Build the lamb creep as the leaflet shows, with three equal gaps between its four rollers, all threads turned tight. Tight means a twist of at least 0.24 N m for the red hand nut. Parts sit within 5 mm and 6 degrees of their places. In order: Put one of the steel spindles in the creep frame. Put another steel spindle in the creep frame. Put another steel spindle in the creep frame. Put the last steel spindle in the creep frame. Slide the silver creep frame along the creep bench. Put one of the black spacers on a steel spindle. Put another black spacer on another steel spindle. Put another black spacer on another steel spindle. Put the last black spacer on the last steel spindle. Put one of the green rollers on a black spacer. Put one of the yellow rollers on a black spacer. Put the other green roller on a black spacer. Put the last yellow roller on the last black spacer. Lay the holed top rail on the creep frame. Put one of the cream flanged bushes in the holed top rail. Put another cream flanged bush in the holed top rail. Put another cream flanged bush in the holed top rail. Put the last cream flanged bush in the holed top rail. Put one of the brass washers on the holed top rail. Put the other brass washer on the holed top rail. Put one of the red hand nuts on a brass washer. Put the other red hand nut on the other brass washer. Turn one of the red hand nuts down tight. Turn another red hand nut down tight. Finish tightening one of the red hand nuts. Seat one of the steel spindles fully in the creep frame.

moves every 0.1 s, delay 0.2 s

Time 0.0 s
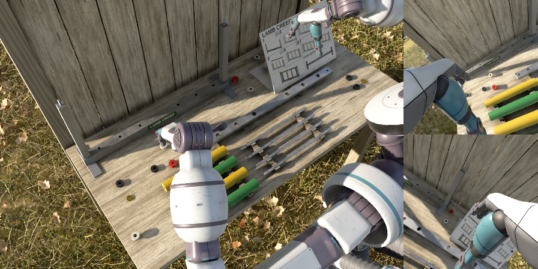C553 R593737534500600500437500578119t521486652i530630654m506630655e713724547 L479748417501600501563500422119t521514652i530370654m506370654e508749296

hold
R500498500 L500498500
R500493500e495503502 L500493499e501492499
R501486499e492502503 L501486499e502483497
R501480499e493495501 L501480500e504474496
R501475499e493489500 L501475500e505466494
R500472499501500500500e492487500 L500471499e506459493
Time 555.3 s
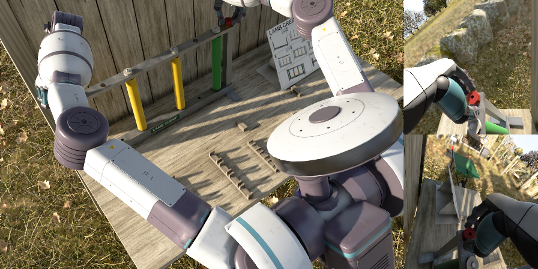C553 R522731565500600501600500505024t520530653i534575655m508574654e580674488 L377729462500600500550500587041t521472653i534412654m509411655e427675378

hold
Lt500497500i500503500m500504499
L499501501500501500500t500496500i500504500m500506499e502493498
L499501500500502500500t500496500i500504500e501492497
L499499500500504500500t500497500i500504500m500504500e500492495
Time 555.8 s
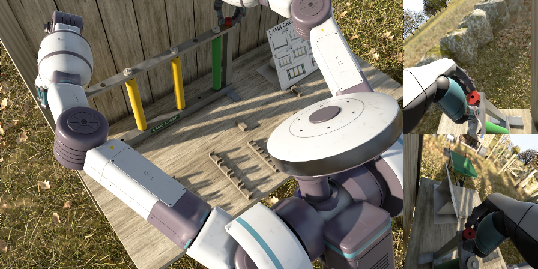C553 R522731565500600501600500505024t521530653i534575655m509574654e580674488 L377729462500600500550500587038t521471653i534413654m509413654e428674378

L500501500500507500500t500497500i500504500m500504500e497494491
L499500500500512500500t500497500i500499500
L499500501500522500500t500502500m500504500
L499501501500532500500t500502500m500504500e486487467
L499501501501542500500t500498500i500501500m499500500
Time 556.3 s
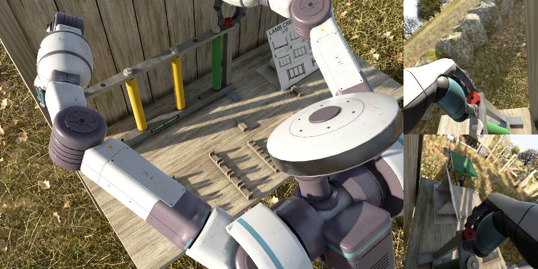C553 R522731565500600501600500505024t521530653i534575655m509574654e580674488 L376729461500600500566500575029t521468653i534416654m509420654e425670372

L499500502501550500500t501491499i499505500m500501499
L499500502501554500500t501486497i499507499m500504498
L499500503501555500500t501487497i499507499m500506498
L500500503501556499500t501486497i499508498m500507498e480512443
L500499503501555499500t502487497
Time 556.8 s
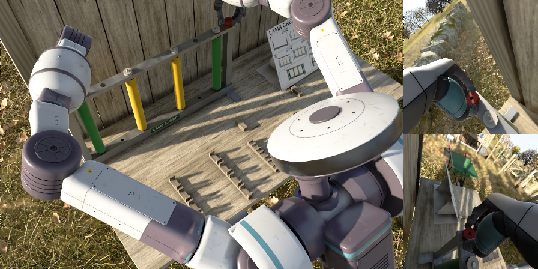C553 R522731565500600501600500505024t521530653i534575655m509574654e580674488 L376729461500600499600500497026t521465653i533417655m509421654e415668346

L501499503502550499500e487516457
L501500504502546499500
L502500504501542499500
L502500504501540499500
L502500504501538499500e496516494
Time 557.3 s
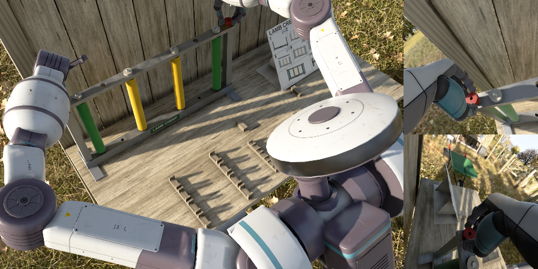C553 R522731565500600501600500505024t521530653i534576655m509574654e580674488 L376729461499600499561500421026t520466653i533418654m508421654e409677327

L503499504501537499500e496521502
L503499504500538499500t504485497i500505499e495534513
Re499500500 L503499504500540499500e496544523
L504500503500542499500e500545533
R501500504 L504500503499544499500e506531543
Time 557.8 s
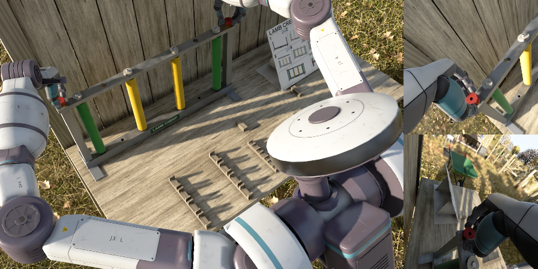C553 R522731565500600501600500505024t521530653i534576655m509574654e580674488 L376729462499600501497501400026t520467653i534419654m508422654e406692330

L505501503499546498500e511513555
L505500503498548499500
L505500502498547499500
L506500502498532499500
hold
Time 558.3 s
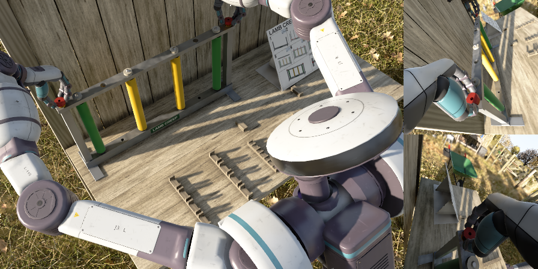C553 R522731565500600501600500505024t521530653i534576655m509574654e580674488 L376729462499600502431501428026t522467654i534419655m508422654e412699357

hold
hold
R501500503500500500500 L501500501500500500500
hold
hold
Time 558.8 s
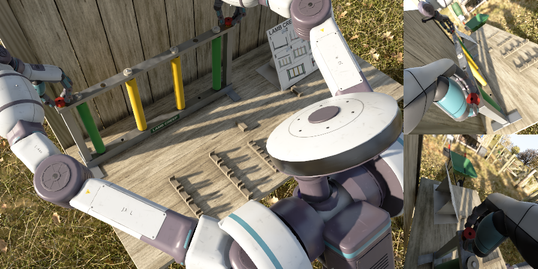C553 R522731565500600501600500505024t521530653i534575655m509574654e580674488 L376729463499600502418501442026t522467654i534420654m508423654e415698362

hold
R501500504 L501500501500500500500
Rt509539486
hold
hold
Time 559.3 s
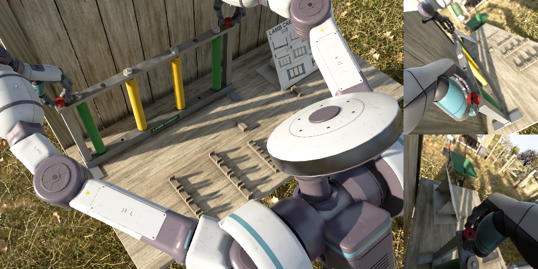C553 R522731565500600501600500505024t521530653i534575655m509574654e579674488 L375728462498600504418501443025t522466654i534418655m509422654e414698362

hold
R500500504t505522494i498488496m499492496 L503501502498499499500t501492498i499503499m500503499
Rt500502500i500499500m500499500 L504501501497499499500t500499500i500501500m500501500
R500500504500498501500t500499500i500501500m500501500 L504501501498499499500t501500500i500499500m500499500
R499500503500496501500 L503501501499497500500t501500500i500498500
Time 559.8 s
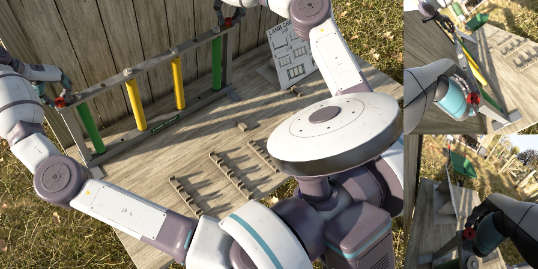C553 R522731565500600501600500505025t521530653i534577655m509575654e579675488 L376729463499600502419501442027t522468654i534419654m508422654e415698363

R499500502500490500500t501500500e508493500 L501501500499490500500m500498500
R498500501500483500500t501500500i500501500m500500499 L500501499499481499500t501499499i500498500m500498500
R499500501500480500500t501496499i500504499m500503499 L500501498500468499500t501501499i500495500m500495500
R500500500500480501500t501495499i499511499m500511499 L501500498500457500500t501503499i500494500m500491500e481502438
R500499500500481501500t501496500i499512500m500514500 L502500498501453500500i500496500e484494438
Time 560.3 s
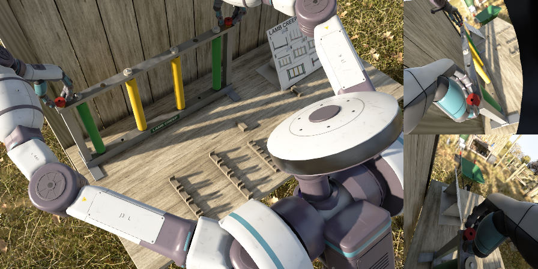C553 R522731566500600501597500525031t521527653i534579655m509578654e585671489 L376729463499600500437500423033t521471654i534416655m508419654e410700352

R501499500500482501500t500500501i500507500m500512500 L502499499502455500500t500502500
R501500500500483500500t500503500i500501500m500503500e521491499 L502501499502457499500t499500500
R500501501500484500500t500504500m500498500 L501501500501459499500t499499500e497487470
R499501501500484500500 L501502500501459500500i499500500
R500500501500484501500 L500501500501459500500
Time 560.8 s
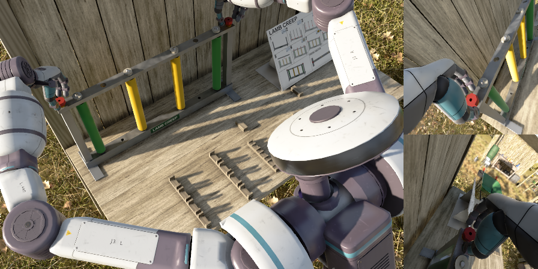C553 R522731566500600500584500555043t521526653i534589654m509590654e595667489 L377729462500600500510500401041t522473653i534412655m509412654e406695329

R501500500500484501500 L501501500500459500500e501484499
R501500500500484501500 L501500500500458500500
R500500500500483501500 L501500501500455501500e505481516
R500501500500481500500 L501503501499453501500
R500499500500480500500e523497499 L500500501499450501500e510483537
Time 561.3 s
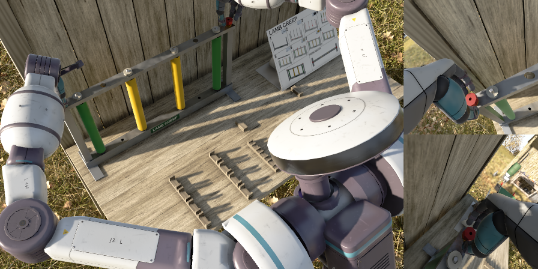C553 R522731566500600500561500579041t521527653i533588654m509588654e606666490 L377730462501600501580500440041t521473653i533412654m508412654e407688329

R500499501500480501500 L500500501499448501500
R501501500500480501500 L500500500499446501500e515490552
R501501500500479501500 L501501500498446501500
R500500500500479501500 L501501501498446501500e523492559
R500500501500479501500e523502499 L501502501498447500500e529482560
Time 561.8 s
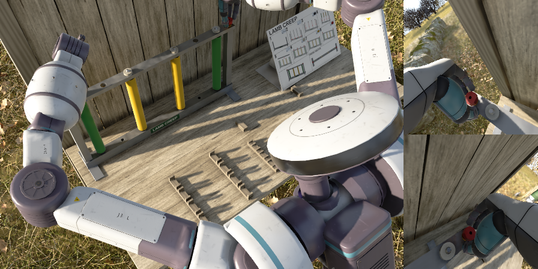C553 R522731566500600501532499595041t521527653i533588654m509588654e618666490 L377729462501600502598499519041t521473653i533412654m508412654e412682351

R501501500500480500500 L500501500498447500500e536472560
R500497500500481501500 L500496500498450501500e539475558
R501502499499488501500 L501498498498467501500e527488540
R501500501500495501500
hold
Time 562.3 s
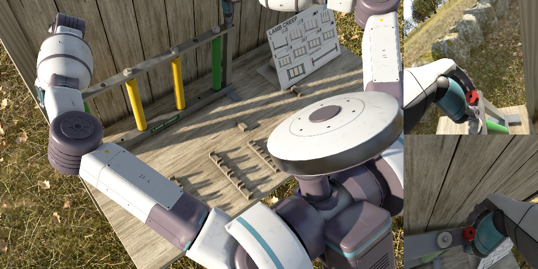C553 R522731566500600500499500600041t521527653i533588654m509588654e627668489 L377729462500600501550499586041t521472653i533411655m508412654e427673377

L499502498499499500500
hold
hold
R501501502t500501500m500499500
R500500502t500504500i500496500m500496500
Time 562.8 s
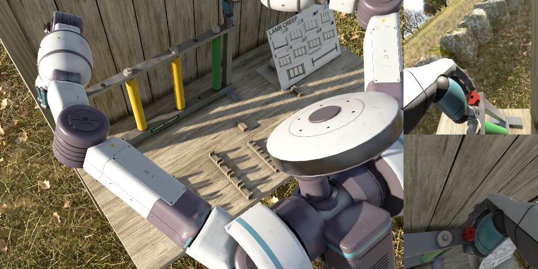C553 R522731566500600501499499600040t521527653i533588654m509588654e628668489 L377729462500600501550499587041t521472653i533412655m508412654e428673378

hold
R499499501t500499500i500496500m500496500
Ri500496500m500496500
Ri500496500m500496500
Ri500496500m500496500
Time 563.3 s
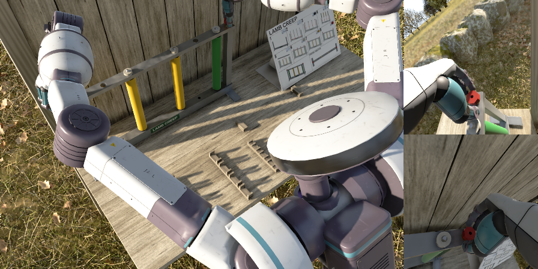C553 R522730567500600501499499600035t521527653i533582654m509582654e627668489 L377729462500600501549500587041t521472653i533412655m508412654e428673378

Ri500496500m500496500
R500500500t500501500i500496500m500496500
Ri500496500m500496500
Ri500496500m500496500
Ri500501500m500499500
Rt501515497i499495498m500496498
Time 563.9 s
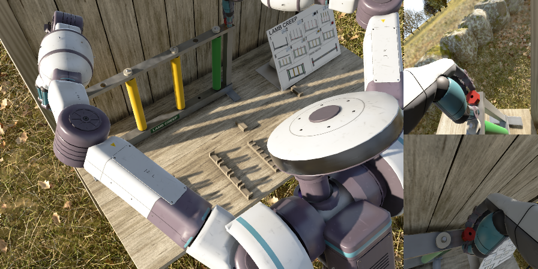C553 R522730567500600501499499600030t521527653i534578655m509576654e627668489 L377729462500600501549500587041t521472653i533412655m508412654e428673378

R499500499t503529493i498488496m499490495
Rt503534490i498485495m499487494
Rt503526493i498488496m499489495
Rt503528492i498486496m499487495
Rt504531491i498484495m499486494
R500500500500501500500t504528492i498486496m499487495
R500500500500503500500
R500500500500507500500t504527492m499488495
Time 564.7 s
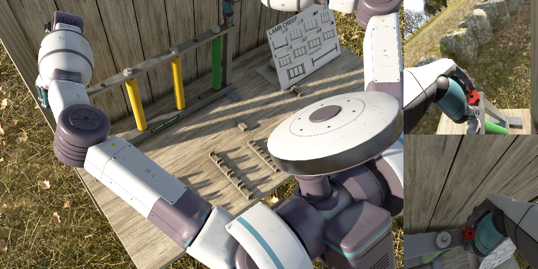C553 R522730566499600501500499600025t521530653i534576655m509576654e627668489 L377729462500600501549500587041t521472653i533412655m508412654e428673378

R500500500500511500500t503526493i498487496
R500500500500513500500t504528492i498486495
R500500500500514499500
R500500500500515499500t504532490i497484494m500486493e482494500
R499500500500515500500t504531491i497485495m500487494
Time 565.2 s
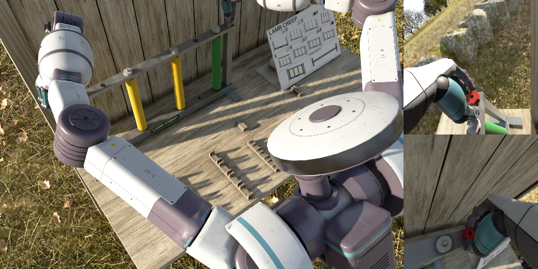C553 R522730566499600501518499598025t521530653i534576655m508575654e623667490 L377729462500600501549500587041t521472653i533412655m508412654e428673378

R500500500500515500500m499486494
R500500501500514499500t505535488i498483494m499485493
R500500501500514499500t505537487i498482493m499484492
R499500500500515500500t504534489i498484494m499486494e482498500
R499500501500515500500t505537487i497482493m498484492
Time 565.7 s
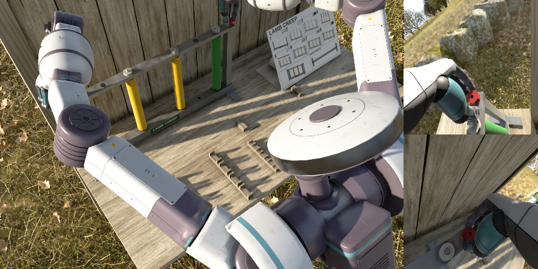C553 R522731566500600501542499591025t521530653i534576654m509575654e615666490 L377729462500600501549500587041t521472653i533412655m508412654e428673378

R500499501500515500500
R500499501500515499500
R500500501500514499500
R500499501500514500500e482498499
R500499501500515500500
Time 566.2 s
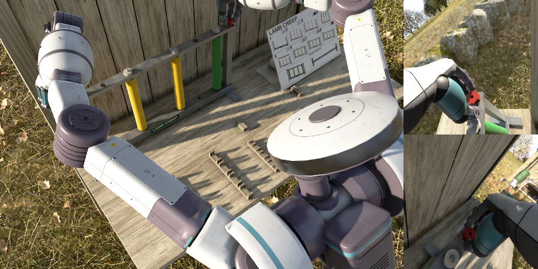C553 R522731566500600501564499577025t520530653i534576654m508575654e606666490 L377729462500600501549500587041t521472653i533412655m508412654e428673378

R500499501500512500500
hold
hold
hold
R500499501500502500500
